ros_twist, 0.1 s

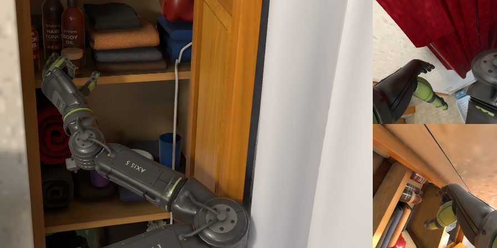R 456 -329 460, 82 -48 32, 35 86 37, 53, tips 15 1 125, 15 93 125, 6 43 75, -10 40 66, -21 39 59. L 69 365 282, 0 0 -100, -100 0 0, 96, tips 15 12 123, 21 -106 124, 4 -106 125, -13 -107 122, -28 -104 102. Camera -782 -198 923, 86 -27 -43, -27 -96 4

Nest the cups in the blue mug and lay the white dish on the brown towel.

right_twist: {linear: {x: -0.012, y: -0.068, z: -0.175}, angular: {x: 1.06, y: -0.22, z: 0.42}}
right_gripper: {position: 0.052}
right_thumb: {thumb_x: 0.000, thumb_y: 0.000, thumb_z: 0.000}
right_index: {index_x: 0.000, index_y: 0.000, index_z: 0.000}
right_middle: {middle_x: 0.000, middle_y: 0.000, middle_z: 0.000}
right_ring: {ring_x: 0.000, ring_y: 0.000, ring_z: 0.000}
right_little: {little_x: 0.000, little_y: 0.000, little_z: 0.000}
left_twist: {linear: {x: 0.000, y: 0.000, z: 0.000}, angular: {x: 0.00, y: 0.00, z: 0.00}}
left_gripper: {position: 0.096}
left_thumb: {thumb_x: 0.000, thumb_y: 0.000, thumb_z: 0.000}
left_index: {index_x: 0.000, index_y: 0.000, index_z: 0.000}
left_middle: {middle_x: 0.000, middle_y: 0.000, middle_z: 0.000}
left_ring: {ring_x: 0.000, ring_y: 0.000, ring_z: 0.000}
left_little: {little_x: 0.000, little_y: 0.000, little_z: 0.000}
